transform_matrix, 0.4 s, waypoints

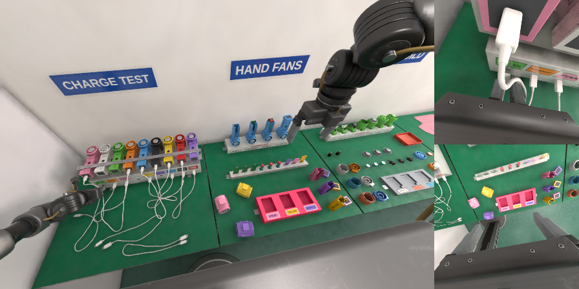R 414 -359 479, 0 0 -100, 0 -100 0, 110. L 598 530 50, 67 1 -75, 1 -100 0, 13. Base. Camera 127 -14 838, 64 -12 -76, -18 -98 0
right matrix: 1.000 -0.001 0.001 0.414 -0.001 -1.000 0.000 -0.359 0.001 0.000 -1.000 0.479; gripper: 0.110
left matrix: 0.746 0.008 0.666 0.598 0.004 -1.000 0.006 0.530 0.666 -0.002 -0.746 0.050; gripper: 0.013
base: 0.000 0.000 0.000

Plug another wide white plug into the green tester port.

right matrix: 1.000 -0.001 0.001 0.415 -0.001 -1.000 0.000 -0.358 0.001 0.000 -1.000 0.479
left matrix: 0.747 0.008 0.665 0.614 0.005 -1.000 0.007 0.531 0.665 -0.002 -0.747 0.050; gripper: 0.000
base: 0.000 0.000 0.001
